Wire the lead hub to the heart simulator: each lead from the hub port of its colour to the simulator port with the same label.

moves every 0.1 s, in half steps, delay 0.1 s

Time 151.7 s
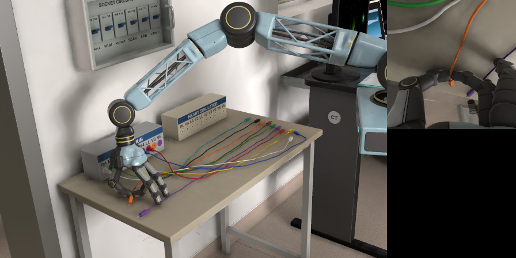C522 R435701588506598483596490475000t500486658i530602672m500508660r470598675e527576630

R502496499t500494500i500511493m500511500r500518487
R500488500i500511491m500506500r500512490
R500480500503500501500t500498500i500509492r500507494
R499472498
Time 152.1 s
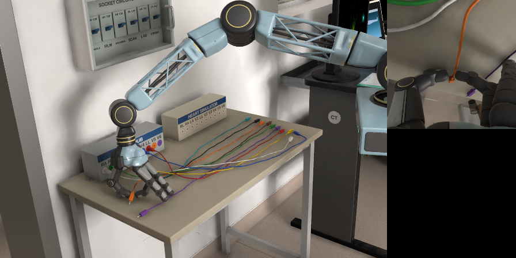C522 R435700588504598483596492474015t500480658i530621660m500519660r470622659e528573630

R498462494506502501500i500502498
R497454488508502502500i500503497m500499500
R494452480510502501500i500504496
R492458477510500501500
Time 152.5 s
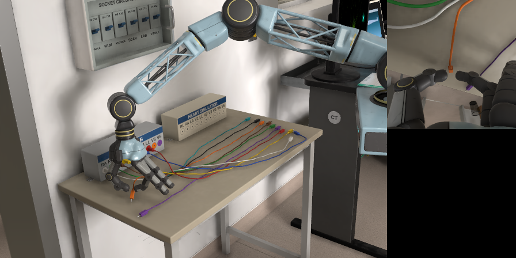C522 R435693587503599486596493473016t500479657i530622659m500519660r470625657e529568627

R490468482507500500500
R495476489506500501500i500504496
R498484497
hold
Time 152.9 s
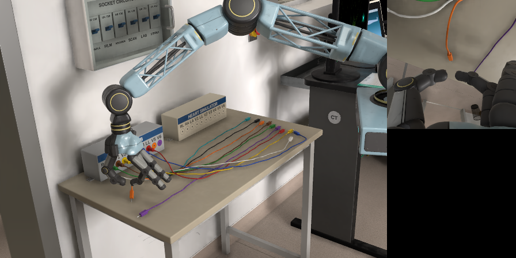C522 R433686584503600491596495473015t500479658i530622659m500518659r470625657e529564622

hold
R501500497
hold
hold
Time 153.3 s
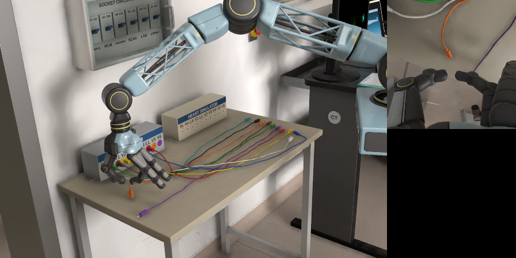C522 R433685583503600492596495473015t500479658i530622659m500518659r470625657e529563621

hold
hold
hold
hold
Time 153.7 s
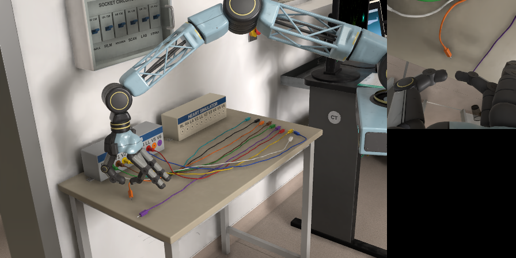C522 R433685583503600492596495473015t500479658i530622659m500518659r470625657e529563621

hold
hold
hold
hold
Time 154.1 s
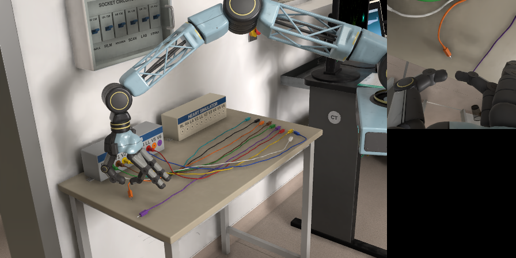C522 R433685583503600492596495473015t500479658i530622659m500518659r470625657e529563621

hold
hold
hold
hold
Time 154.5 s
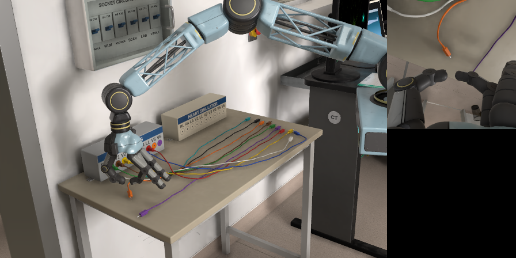C522 R433685583503600492596495473015t500479658i530622659m500518659r470625657e529563621

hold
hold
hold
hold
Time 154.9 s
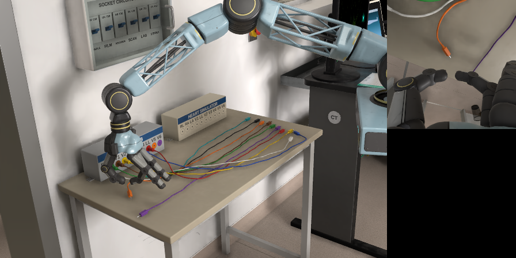C522 R433685583503600492596495473015t500479658i530622659m500518659r470625657e529563621

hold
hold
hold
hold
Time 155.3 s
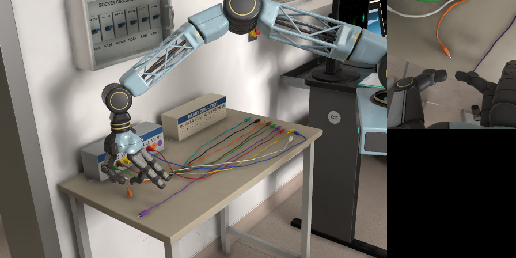C522 R433685583503600492596495473015t500479658i530622659m500518659r470625657e529563621

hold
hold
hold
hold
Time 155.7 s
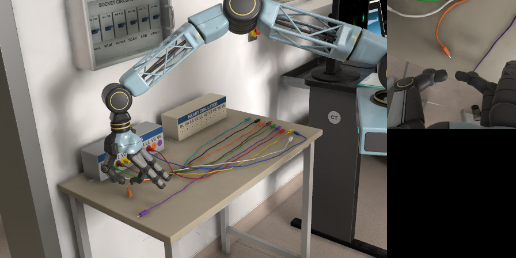C522 R433685583503600492596495473015t500479658i530622659m500518659r470625657e529563621

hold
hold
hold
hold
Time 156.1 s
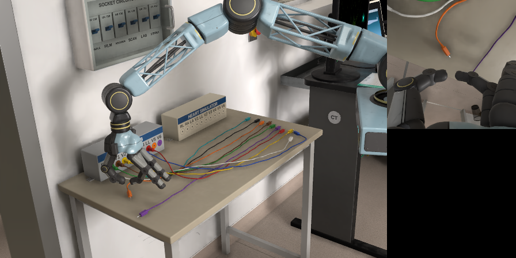C522 R433685583503600492596495473015t500479658i530622659m500518659r470625657e529563621

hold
R500506517505482504500t500499500m500502500
R497516531508462509500
R496524541511450512500
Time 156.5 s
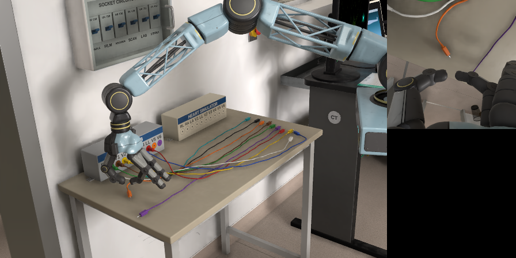C522 R433686584502600493597496476015t500479658i530622659m500518660r470625657e529563622

R496528537509448513500
R497532531512448514500
R498536526511450512500
R500540517508468509500
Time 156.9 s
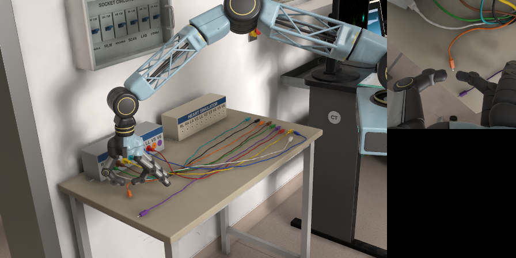C522 R432691592495600499599505512018t500478658i530622659m500520660r470625657e530564625

R499540513503486505500
R501534504
R500524500
R500512500
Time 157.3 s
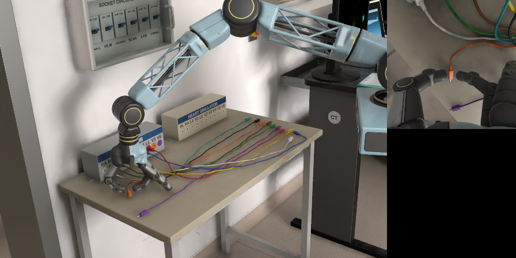C522 R432699594491600501596508527018t500478658i530622659m500520660r470625657e529567627

Rt500502500i500503498m500499500
R500504500t500505500m500496500
hold
Rt500504500m500496500
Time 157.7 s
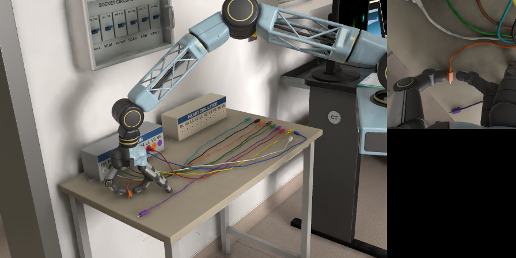C522 R432700594492600502596508527016t500480658i530624658m500519660r470625656e529568626

Rt500504500m500496500
Rm500496500
Rt500503500m500499500
Rt500500499i500499501m500498499r500498501
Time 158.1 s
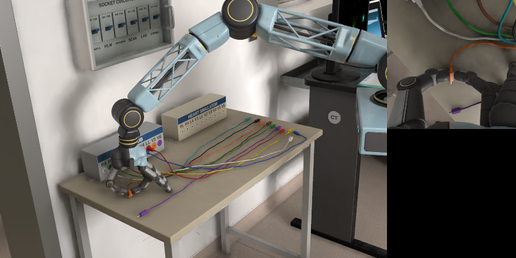C522 R432701594492600502596508527007t500484658i530625657m500515660r470625656e528568626

Rt500501498i500495504m500496497r500494505
Ri500493506r500493506
R500502500t500503498i500493506m500495498r500494505
Ri500493506r500493506
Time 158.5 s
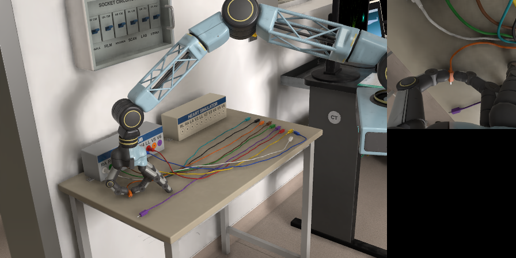C522 R432700594492600502596507527006t500484658i530622659m500513659r470624657e529568626

Ri500492506m500496499r500492506
Rt500504498m500495498
R497502499502500496500i500492506m500494498r500492506
R494502499509500482500t500505497i500492506m500493497r500492506
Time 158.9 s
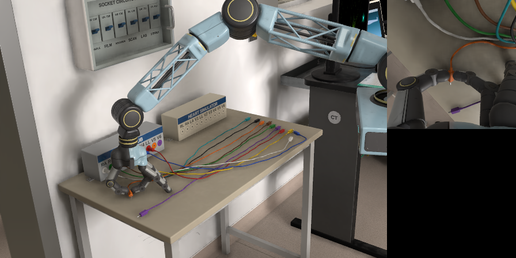C522 R432700594493600502596506527005t500484658i530619662m500513659r470621659e528569626

R493502497515498473500t500506497i500492506m500492496r500492506
R494498494516498470500i500492505m500491496r500492505e469582458
R497496495514500471500i500492505r500492505e474602476
R498500501512500478500i500492505r500492505e478598488
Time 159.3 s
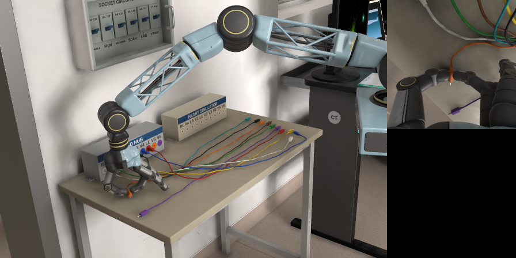C522 R431700594511599511595486528005t500484658i530609669m500513660r470611667e522584618

R498500501509500484500i500492505r500494504e486576490
R501500497508500490500i500492504r500494504e491570497
R499500496506500491500r500494504e492578498
R500502500506500491500r500493504
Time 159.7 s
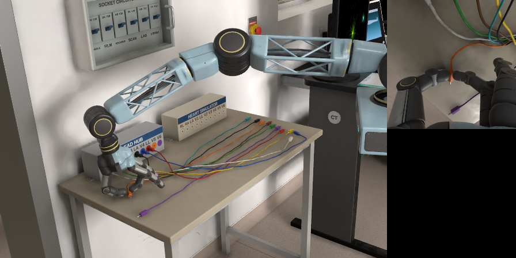C522 R431700593522596517593475527005t500484658i530599674m500512660r470603672e520599617

R500500500506500491500i500496501r500493504
R503500501
R502502503502500496500t500504498i500499501m500494497r500498501
Rt500501499i500502499m500499499r500502499e507570522
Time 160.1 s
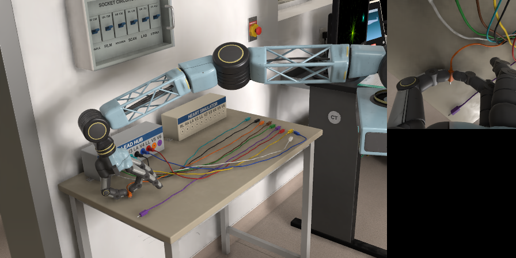C522 R431700593526595520592469526005t500484658i530594676m500512660r470596676e520605614

Rt500499500m500501500r500503498e505564518
R500500500r500503498e506552516
R501500502502502499500t500498500i500501500m500501500e508586519
R501502504t500498500m500502500
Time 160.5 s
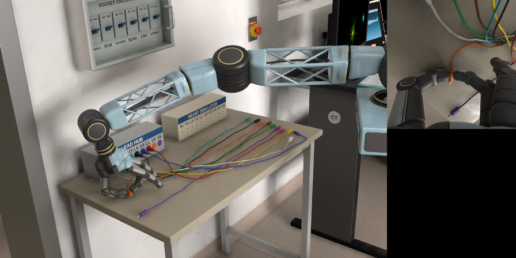C522 R431700594526594520591469526006t500484658i530596675m500513660r470599674e520608615

Rt500496500i500504498m500503500r500504498
Rm500503500
Ri500505498r500504498
hold
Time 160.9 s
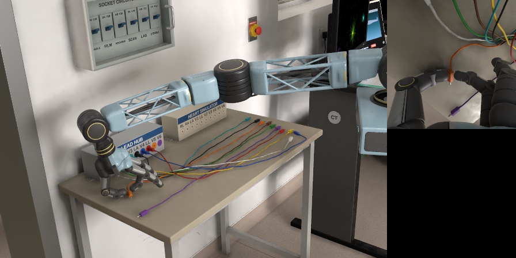C522 R431700594527594520592469525012t500481657i530600674m500516660r470602672e521617617

Rt500498501
hold
R498502501497500502500t500498501
R497504502487500513500r500501500
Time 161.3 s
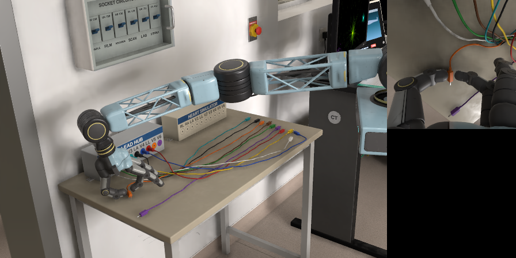C522 R431699594527594520592469525013t500480657i530603673m500517660r470603672e521617618

R498504504479502526500t500498501
R499504506474504532500
R501504504472504531500t500501500i500508495r500507495
R500506500475502527500i500513491r500513491
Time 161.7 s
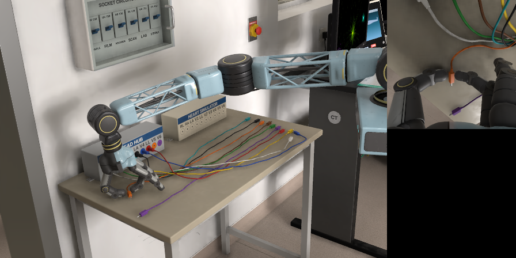C522 R430701594510599507596488527014t500479658i530603673m500517660r470605671e528617641

R501506502480502521500i500513491e538524574
Ri500507495r500506496
R500506500494500506500i500505496r500504498
Rt500502500i500509493m500498500r500508493
